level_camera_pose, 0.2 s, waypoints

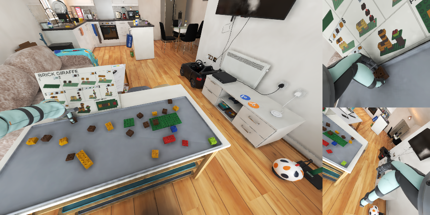R 437 169 121, 0 100 0, 0 0 100, 81, tips 13 -10 103, 18 89 104, 3 90 105. L -560 526 450, 0 100 0, 63 0 -78, 28, tips 12 -20 104, 17 -60 105, 3 -61 105. Base. Head 0 31. Camera 551, 0 68 73, 100 0 0
R609542280500600500500500600081t500500500i500500500m500500500 L360631363500600500563500422028t500500500i500500500m500500500 B500500500 E500500

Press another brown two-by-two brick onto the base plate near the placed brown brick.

L368621363500600500563500422026i500503500m501500500 B500499499
